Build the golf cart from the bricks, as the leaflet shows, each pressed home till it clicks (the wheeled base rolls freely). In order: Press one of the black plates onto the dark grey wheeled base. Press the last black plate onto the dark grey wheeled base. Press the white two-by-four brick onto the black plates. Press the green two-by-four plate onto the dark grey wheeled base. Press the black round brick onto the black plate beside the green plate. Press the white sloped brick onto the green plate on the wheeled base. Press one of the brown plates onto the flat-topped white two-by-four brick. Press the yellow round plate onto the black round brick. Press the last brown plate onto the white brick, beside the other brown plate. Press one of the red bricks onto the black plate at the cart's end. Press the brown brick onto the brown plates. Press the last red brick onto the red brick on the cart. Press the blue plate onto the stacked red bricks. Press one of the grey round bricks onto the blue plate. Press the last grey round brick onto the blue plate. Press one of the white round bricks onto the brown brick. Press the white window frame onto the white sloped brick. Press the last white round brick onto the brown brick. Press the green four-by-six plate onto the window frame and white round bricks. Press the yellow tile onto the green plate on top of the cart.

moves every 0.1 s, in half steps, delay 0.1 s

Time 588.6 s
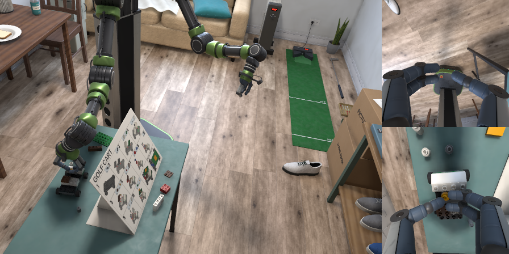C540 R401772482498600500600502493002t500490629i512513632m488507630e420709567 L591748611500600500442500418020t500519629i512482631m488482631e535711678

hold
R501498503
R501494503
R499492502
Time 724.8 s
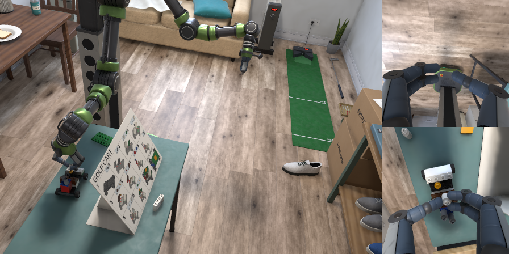C540 R404762476510599500597490478006t500488629i512512631m488510631e426710561 L595737651500600500479500402020t500519629i512482631m488482631e516698691

R515510465
R506510485
R501506496
R499504502
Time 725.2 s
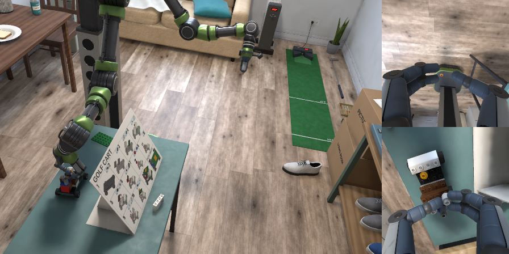C540 R407763470510599499595490471006t500488629i512512631m488510631e426705551 L595737651500600500479500402020t500519629i512482631m488482631e516698691

hold
hold
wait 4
R499500502499500497500
R499504502
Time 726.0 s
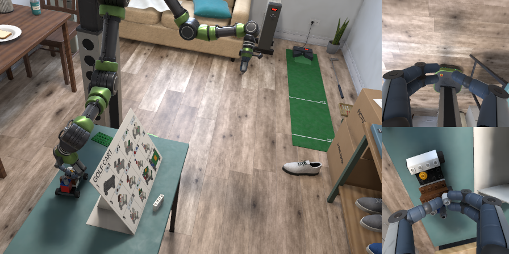C540 R407764470510599499595490471006t500488629i512512631m488510631e426705551 L595737651500600500479500402020t500519629i512482631m488482631e516698691

R499508502
R499510502
R499508502
hold
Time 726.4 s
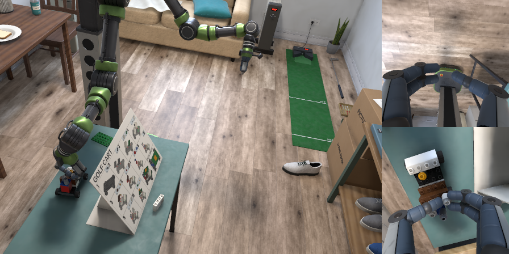C540 R407765470511599499595489471006t500488629i512512631m488510631e426705551 L595737651500600500479500402020t500519629i512482631m488482631e516698691

hold
hold
hold
R499500502
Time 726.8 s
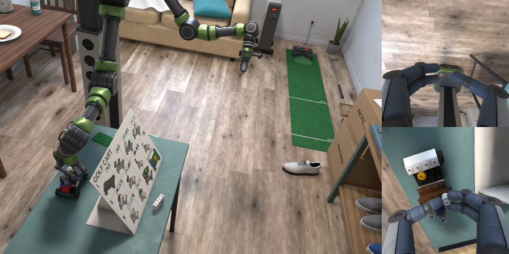C540 R407766470511599499595489472006t500488629i512512631m488510631e426705551 L595737651500600500479500402020t500519629i512482631m488482631e516698691

hold
hold
hold
hold
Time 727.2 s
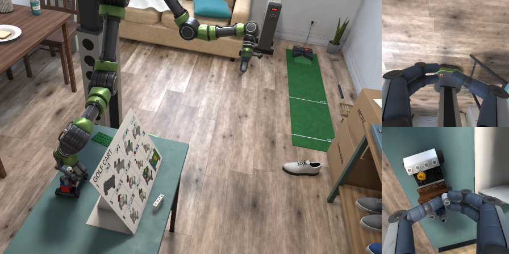C540 R407766470511599499595489472006t500488629i512512631m488510631e426705551 L595737651500600500479500402020t500519629i512482631m488482631e516698691

R499502504t500504498i500496498m500496499
R499508504t500505497i500495497m500496498
R498510506499500497500
R498512506498500495500
R498508506497500492500i500495498
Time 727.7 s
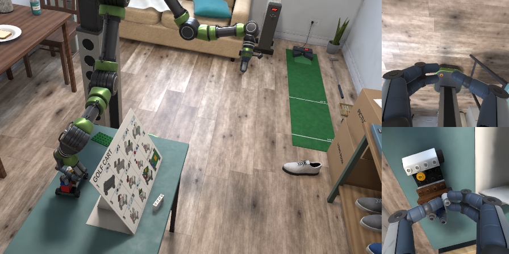C540 R407767470512599498595488472005t500488629i512511630m488510631e426705551 L595737651500600500479500402020t500519629i512482631m488482631e516698691

hold
hold
hold
R498500499501500498500t500503499i500496499m500497499
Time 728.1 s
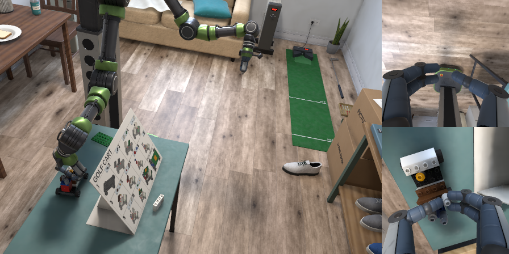C540 R407767470515599497595485472005t500489628i512512630m488510630e425706552 L595737651500600500479500402020t500519629i512482631m488482631e516698691

R498496499t500501500i500499500m500499500
R498494499t500499500i500501500m500501500
Rt500498500i500502500m500502500
R497494501t500497500i500503500m500503500
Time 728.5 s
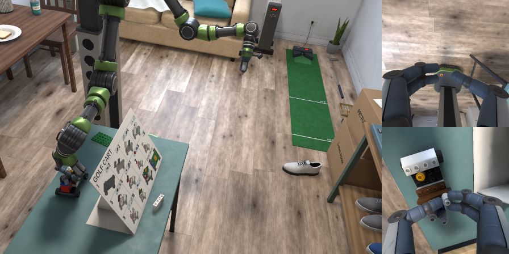C540 R407767470515599497595484472007t500488629i512512631m488511631e425706552 L595737651500600500479500402020t500519629i512482631m488482631e516698691

R497490501
R497480501
R499468502m500502500
R499460502
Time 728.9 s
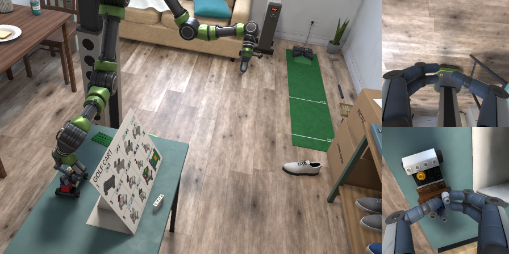C540 R407765470515599497595484472012t500485629i512515631m488513631e425705552 L595737651500600500479500402020t500519629i512482631m488482631e516698691

R499458502t500499501
R499468502
hold
Rt500499500
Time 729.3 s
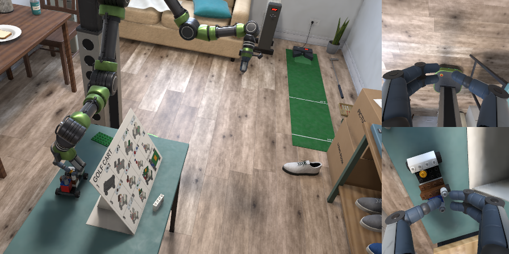C540 R407759470515599497595484472013t500484629i512515631m488515631e425705552 L595737651500600500479500402020t500519629i512482631m488482631e516698691

hold
hold
R496480483490498503500t500492500i500508500m500508500
R492456465480492503500t500484500i500516500m500517500
R489418449474486505500t500477510i500524510m500524510
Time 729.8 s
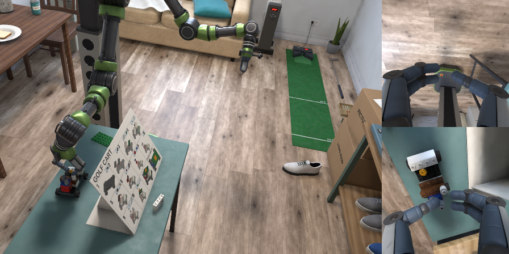C540 R407757468515599495595484473021t500480629i512518631m488518631e425705552 L595737651500600500479500402020t500519629i512482631m488482631e516698691

R486388446474480507500t500481515i500520515m500520515
R485362449477474509500m500512512
R487352456481470510500t500492508i500506507m500506507
R497346463485468511500t500496503i500503503m500503503
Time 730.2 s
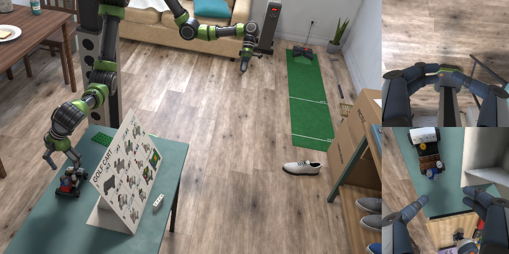C540 R405738458512598482598485487066t500458644i512541645m488541645e425704550 L595737651500600500479500402020t500519629i512482631m488482631e516698691

R516350470488466510500
R557374479492464510500m500501500
R599406488495462509500
R634446497497460507500
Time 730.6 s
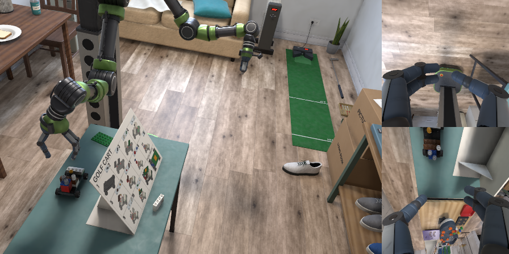C540 R410715453510597478599491508072t500455645i512544647m488544647e426700543 L594737651500600500479500402020t500519629i512482631m488482631e516698691

R649472501498460506500
R657490504500460504500
R658496506502462505500
R657498508504462506500
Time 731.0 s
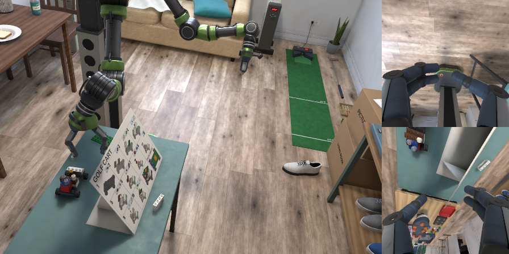C540 R435710452511597480595496532072t500455645i512544647m488544646e436699543 L595737651500600500479500402020t500519629i512482631m488482631e516698691

R658498513506460507500
R659500515506460507500
R659502520508460507500
R657506521510462508500
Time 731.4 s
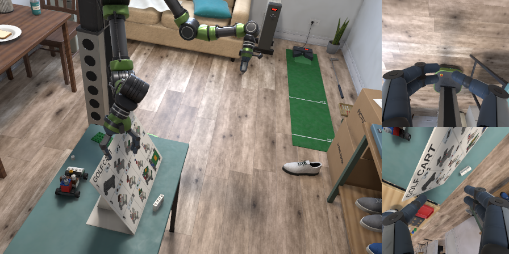C540 R463710454510598486585498553072t500455645i512544647m488544646e447698543 L595737651500600500479500402020t500519629i512482631m488482631e516698691

R649518524512462509500
R623558525513462511500
R589598525513464511500
R548632520511464511500
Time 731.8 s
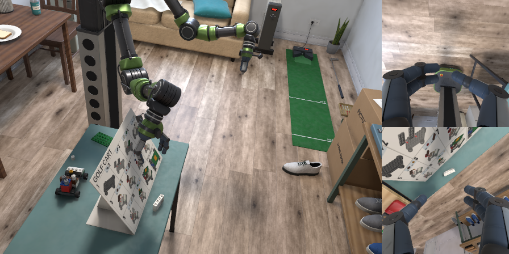C540 R487716458506600495571499570072t500455645i512544647m488544646e459694543 L595737651500600500479500402020t500519629i512482631m488482631e516698691

R520648514508466507500
R507656505504468506500
R503658497500472504500
R505652493497476501500
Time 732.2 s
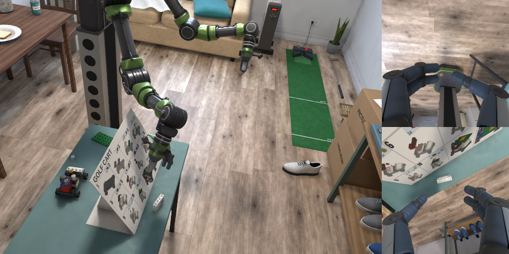C540 R492741459501600502556498583072t500455645i512544647m488544646e460698547 L594737651500600500479500402020t500519629i512482631m488482631e516698691

R505642493496480499500
R501618496496486499500
R498590499
R497556501
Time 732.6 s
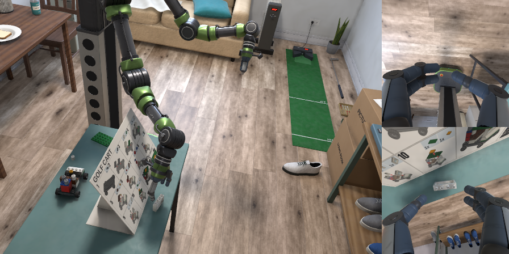C540 R493765458500600501546499589072t500455645i512544647m488544646e459698548 L595737651500600500479500402020t500519629i512482631m488482631e516698691

R497528501
R497510501
R497502501
hold
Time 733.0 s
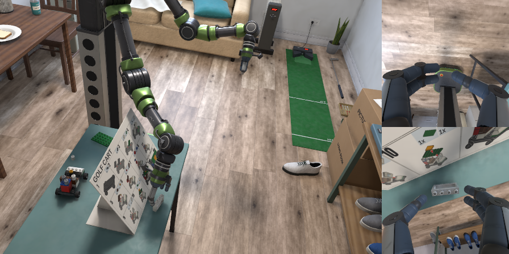C540 R493771458500600500545500589072t500455645i512544647m488544646e460698548 L595737651500600500479500402020t500519629i512482631m488482631e516698691

hold
hold
R499516502500496500500
R499534502
R499548502500496500500
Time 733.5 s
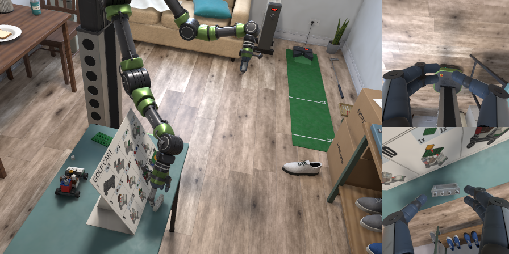C540 R493773458500600500545500590072t500455645i512544647m488544646e460698547 L595737651500600500479500402020t500519629i512482631m488482631e516698691

R499548502
R499538502
R499524502
hold
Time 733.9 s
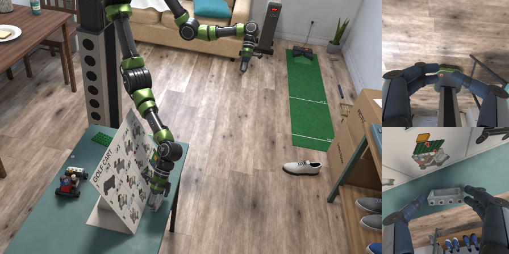C540 R493780457500600500544500590072t500455645i512544647m488544646e461695545 L595737651500600500479500402020t500519629i512482631m488482631e516698691

hold
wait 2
Rt500505493i500495493m500495493
hold
Rt500505493i500496493m500496493
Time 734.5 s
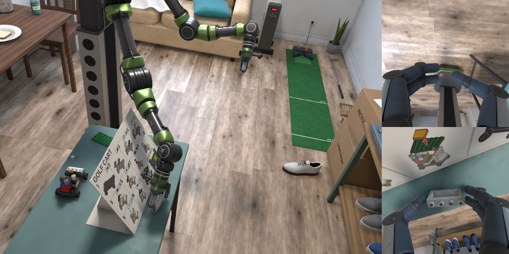C540 R493782457500600500544500590069t500456644i512542646m488542645e462694544 L595737651500600500479500402020t500519629i512482631m488482631e516698691

Rt500504493i500496493m500496493
Rt500502497i500496493m500495493
Rt500502500i500499500m500499500
Rt500507501i500497503m500497503
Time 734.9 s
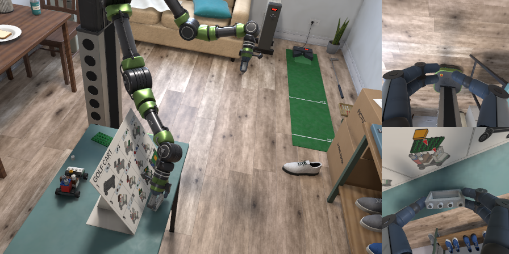C540 R493782457500600500544500590059t500460636i512537636m488537636e462694544 L595737651500600500479500402020t500519629i512482631m488482631e516698691

Rt500512499i500495503m500495503
Rt500512498i500492500m500492500
Ri500490498m500490498
hold
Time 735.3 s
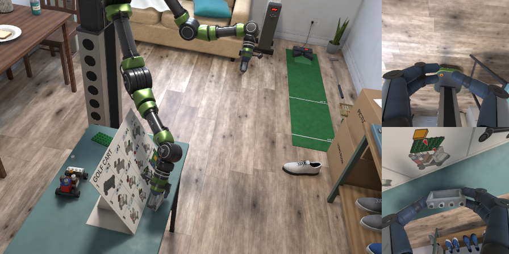C540 R493782457500600500544500590058t500463637i512538639m488538639e462694544 L595737651500600500479500402020t500519629i512482631m488482631e516698691

hold
R497470503
R496438505500502500500
R495398509501510498500
R493368512503516499500
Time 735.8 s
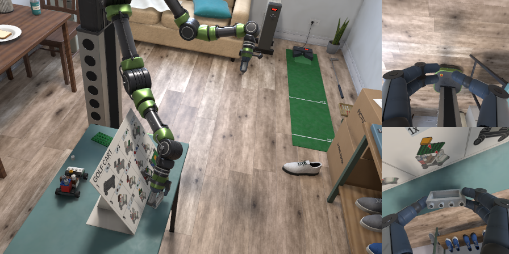C540 R493776457500600500544500590057t500463637i512537639m488537638e461696546 L595737651500600500479500402020t500519629i512482631m488482631e516698691

R490348515503522499500
R490340515504524500500
R491336512501526496500
R496336505498528495500
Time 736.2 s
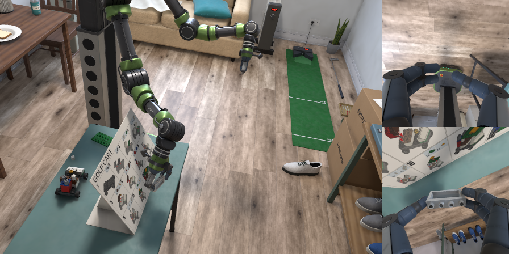C540 R492751460501600501555499583057t500463637i512537639m488537638e458699550 L595737651500600500479500402020t500519629i512482631m488482631e516698691

R500336494493530491500
R502338484487530489500
R484344479484530485500
R458356480482530485500
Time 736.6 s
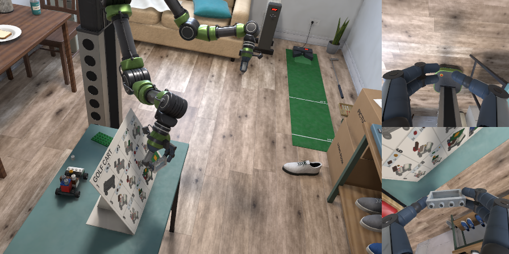C540 R492723458507600494568499573057t500463637i512537639m488537638e460696546 L595737651500600500479500402020t500519629i512482631m488482631e516698691

R414394489483532487500
R374436499486532491500
R349470509489532494500
R339486514491532496500
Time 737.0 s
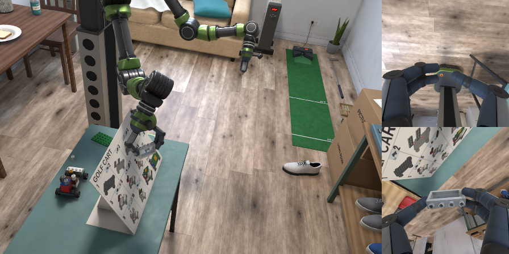C540 R477707456512598483581500559057t500463637i512537639m488537638e456696543 L595737651500600500479500402020t500519629i512482631m488482631e516698691

R338492520492530499500
R339494525496530500500
R342496528497530501500
R342496528499530502500
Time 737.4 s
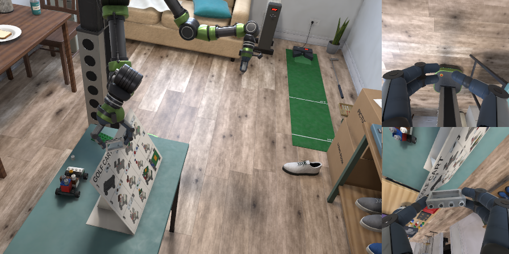C540 R449705459510597477590501543057t500463637i512537639m488537638e445701547 L594737651500600500479500402020t500519629i512482631m488482631e516698691

R341498530499530504500
R340498532499528504500
R344512535500528504500
R354530537501528503500
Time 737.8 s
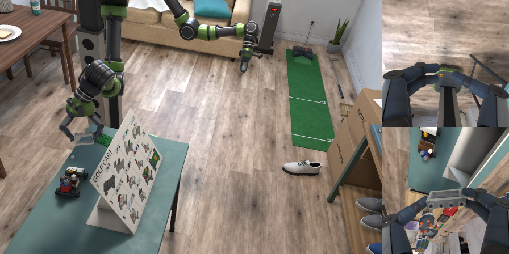C540 R422705463505597475596502527057t500463637i512537639m488537638e434704550 L595737651500600500479500402020t500519629i512482631m488482631e516698691

R383570539506528502500
R418606542509528499500
R456632549516526497500
R482640558520524497500
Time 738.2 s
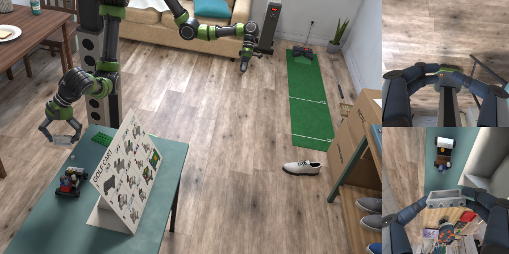C540 R403718470501598478599502511057t500463637i512537639m488537638e427708556 L594737651500600500479500402020t500519629i512482631m488482631e516698691

R498640568527522497500
R502638574531520497500
R503636565527518497500
R501632549520516497500
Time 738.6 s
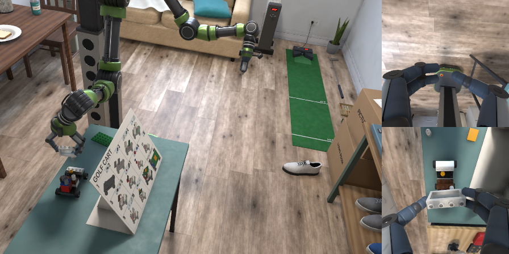C540 R402743481501600494600499498057t500463637i512537639m488537638e428712565 L595737651500600500479500402020t500519629i512482631m488482631e516698691

R499614530511512498500
R499590515504508500500
R500556506
R500530504
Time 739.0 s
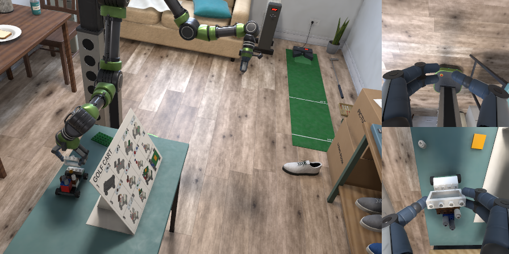C540 R403760486502600501600498491057t500463637i512537639m488537638e428714569 L595737651500600500479500402020t500519629i512482631m488482631e516698691

R499512502
R499504502
hold
hold
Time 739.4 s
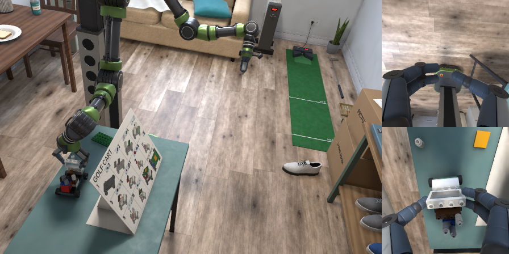C540 R403765486501600500600499491057t500463637i512537639m488537638e428714570 L595737651500600500479500402020t500519629i512482631m488482631e516698691

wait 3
R499500504
R500502504
R500506504
R501508503
R499510502
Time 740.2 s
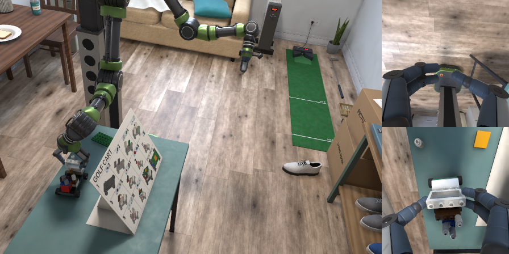C540 R403765486501600500600499491057t500463637i512537639m488537638e428714570 L595737651500600500479500402020t500519629i512482631m488482631e516698691

R499510502
hold
R499504502
hold
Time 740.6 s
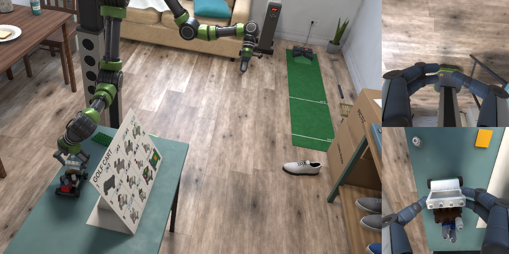C540 R403767486501600500600499491057t500463637i512537639m488537638e428714570 L595737651500600500479500402020t500519629i512482631m488482631e516698691

hold
hold
hold
R499504504t500512497i500489497m500489497
R499510504t500516496i500486497m500486497
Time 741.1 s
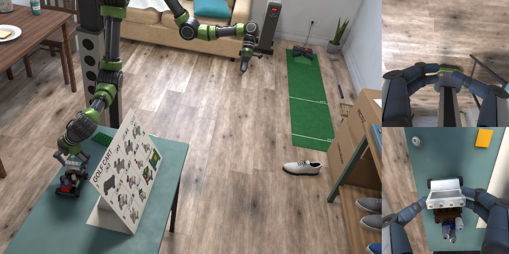C540 R403767486501600500600499491057t500463637i512537639m488537638e428714570 L595737651500600500479500402020t500519629i512482631m488482631e516698691

R500516506t500517495m500485496
R499518508i500486497m500486497
R499520508
R500518506
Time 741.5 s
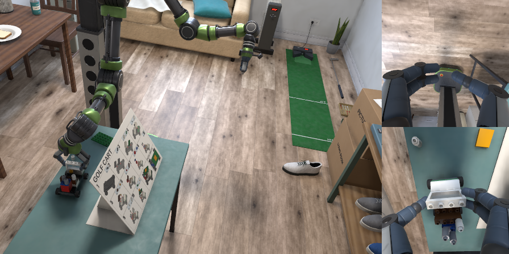C540 R403768487501600500600499491056t500463637i512537638m488536638e428714571 L595737651500600500479500402020t500519629i512482631m488482631e516698691

hold
hold
hold
R499516502
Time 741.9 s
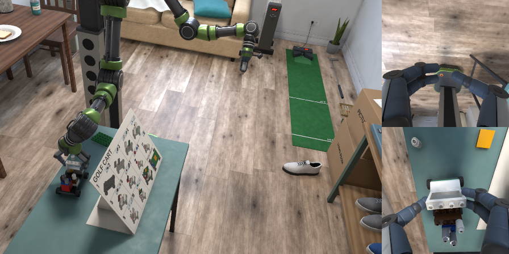C540 R403769487501600500600499491056t500464636i512537638m488536637e428714571 L595737652500600500479500402020t500519629i512482631m488482631e516698691

R499514502t500512497i500489498m500489498
R500506500t500504500i500496500m500496500
R498498499t500499501i500500501m500501501
R497494497t500498504i500502504m500502504
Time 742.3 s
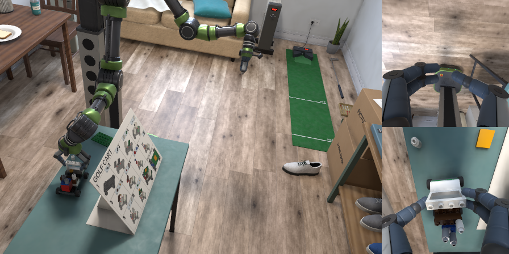C540 R403769487501600500600499491057t500463636i512537637m488536638e428714571 L595737651500600500479500402020t500519629i512482631m488482631e516698691

R497494497t500498505i500503505m500503505
R498494499t500498505i500503505m500503505
R499490502i500502504
R499480504t500498502i500501502
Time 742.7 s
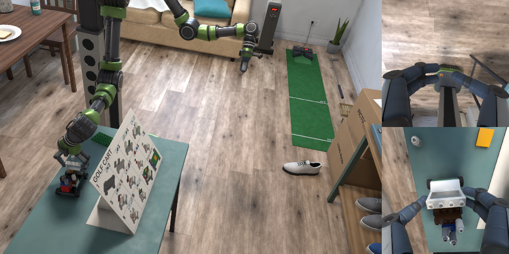C540 R403768486501600501600499491064t500460641i512541642m488540642e428714570 L595737651500600500479500402020t500519629i512482631m488482631e516698691

R499468504
R497460501
R497458501t500499500m500501500
R499468502
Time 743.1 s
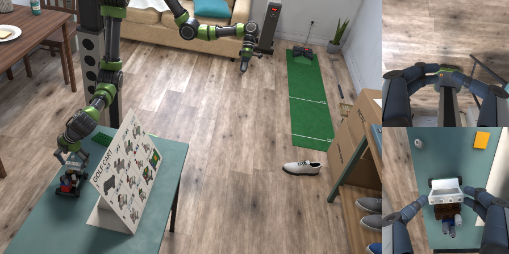C540 R403764486501600500600499491067t500458643i512542644m488541644e428714570 L595737651500600500479500402020t500519629i512482631m488482631e516698691

hold
hold
hold
hold
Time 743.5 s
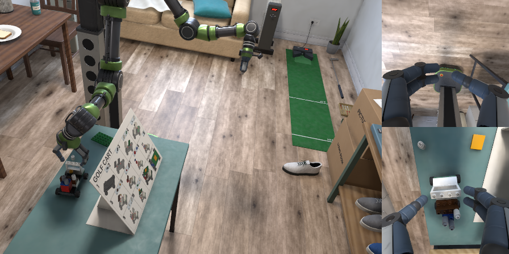C540 R403760486501600500600499491068t500457643i512542644m488542644e428714570 L595737651500600500479500402020t500519629i512482631m488482631e516698691

R496472499498498499500t500508489i500492489m500491489 L498484506
R497442492496496500500t500512487i500488486m500488487 L498472506
R494402476489488502500t500511489i500489488m500489489 L498474506
R493376461483480504500t500511495i500490495m500490495
R494356453481472506500t500510498i500491498m500491498
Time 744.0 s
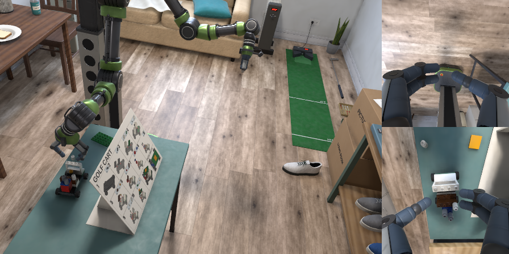C540 R403752485501600498600499493045t500468631i512531632m488530632e428713569 L594734652500600500479500402020t500519629i512482631m488482631e517698691

R503348458482468508500t500506499i500494499m500494499
R530358488484464509500t500506499i500494499m500495499
R562376522486460508500t500502499i500499500m500499500
R596416558491456507500t500506498i500496499m500496499 L499498504
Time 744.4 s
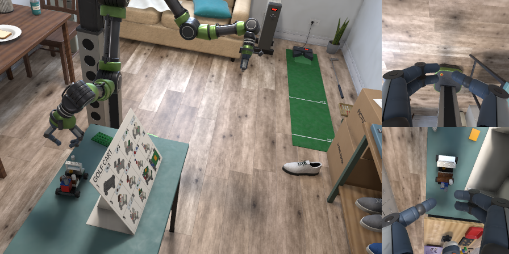C540 R404727477498599487599503511029t500476630i512523630m488523630e428711564 L594733651500600500479500402020t500519629i512482631m488482631e517698691

R618452579493452508500t500501500i500499500m500499500
R631478588495452507500t500506497i500495498m500495498
R638488588493452506500t500500501i500499501m500499501
R639492585494452504500t500503499i500498500m500497500
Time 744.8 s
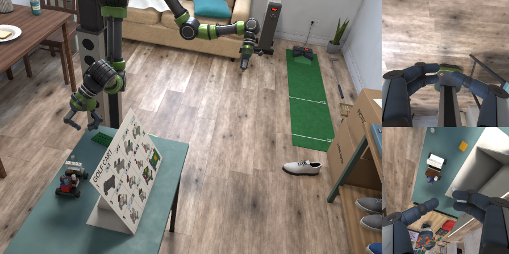C540 R422716488497598481592510537022t500480628i512520630m488520630e433715574 L594733652500600500479500402020t500519629i512482631m488482631e517698691

R642494582493452502500t500498502i500501501m500500501
R643496580494454500500
R644496578493456495500
R644496578494458493500
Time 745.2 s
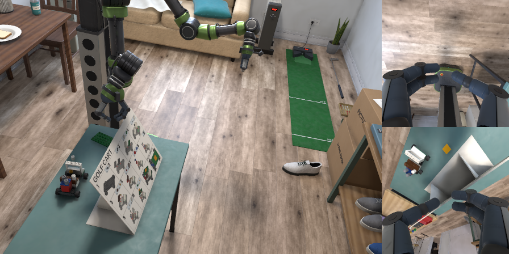C540 R447715501501597476578514561020t500481629i512519630m488518630e436718587 L594733652500600500479500402020t500519629i512482631m488482631e517698691

R643496580493460491500
R638498587495462490500
R634498593496464488500
R625500605501464487500
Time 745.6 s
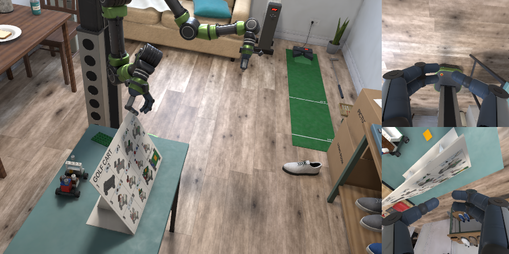C540 R471714514510596473562515577021t500480629i512519630m488518630e435718594 L594733652500600500479500402020t500519629i512482631m488482631e517698691

R618504613503466486500
R608512622507466488500
R596526626510468491500
R574554622513468499500
